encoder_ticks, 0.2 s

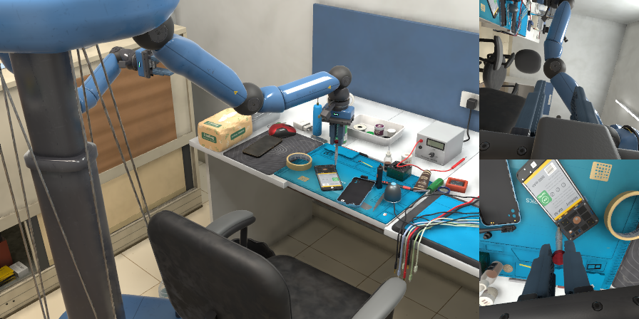R joints 55 40 58 0 -97 -41, 413 -689 875, 0 0 -100, 24 97 0, 16. L joints -14 22 87 92 -96 19, 473 -112 1097, -35 -94 -1, -1 0 100, 35. Torso joints 686. Base. Camera -1325 -737 1774, 85 19 -49, 19 -98 -4
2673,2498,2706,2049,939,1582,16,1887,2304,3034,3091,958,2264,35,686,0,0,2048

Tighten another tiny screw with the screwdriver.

2674,2502,2689,2049,952,1803,0,1885,2305,3031,3090,959,2263,35,686,0,0,2048
